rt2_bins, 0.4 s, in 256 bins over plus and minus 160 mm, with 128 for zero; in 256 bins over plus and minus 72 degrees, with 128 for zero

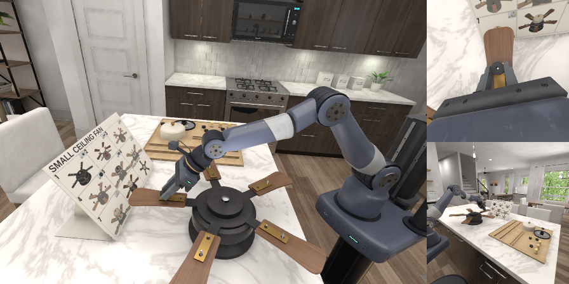R 771 -195 144, 62 -16 -77, -25 -97 0, 28. Base. Camera 871 326 614, -38 -79 -47, -91 40 7

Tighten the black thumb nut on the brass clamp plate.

0 130 130 129 128 128 74 214 128 128 128
